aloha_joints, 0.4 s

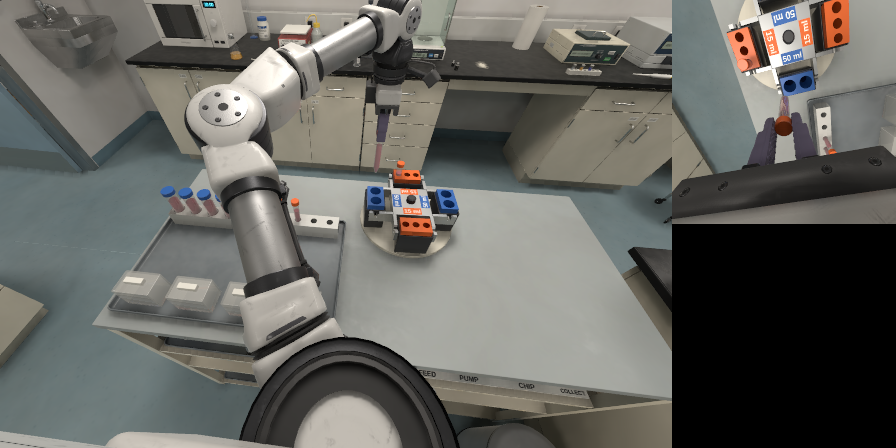R joints -36 110 86 75 71 99 47, 820 -40 274, 0 0 -100, -100 -2 0, 20. Torso joints 672. Base. Head 6 50. Camera 247 8 609, 64 7 -77, 11 -99 0
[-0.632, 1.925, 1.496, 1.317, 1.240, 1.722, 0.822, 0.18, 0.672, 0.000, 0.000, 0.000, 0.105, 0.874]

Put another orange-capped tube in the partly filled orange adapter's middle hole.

[-0.302, 1.933, 1.566, 0.923, 1.282, 1.781, 0.879, 0.00, 0.672, 0.000, 0.000, 0.000, 0.105, 0.874]
